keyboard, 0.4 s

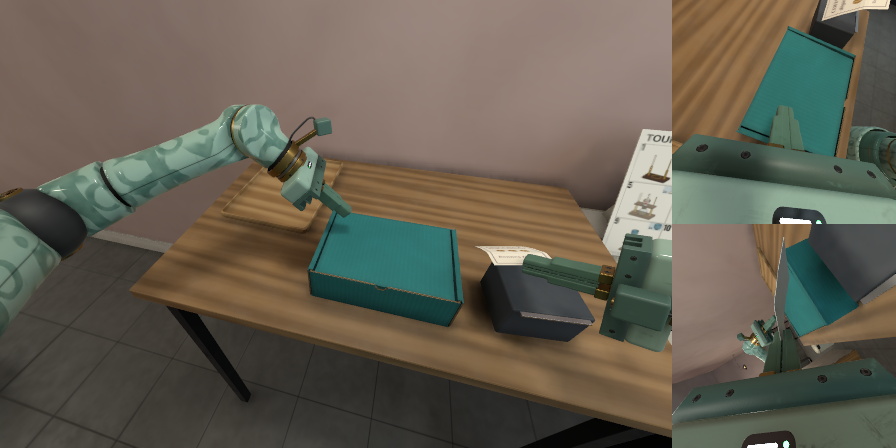R 266 282 229, -67 35 65, 11 92 -37, 0. L 14 320 396, 71 70 -5, -7 0 -100, 0. Base. Head 14 42. Camera 456, 0 67 74, 100 0 0

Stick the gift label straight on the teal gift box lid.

R> a86 f2 w44 k1 e2 l2
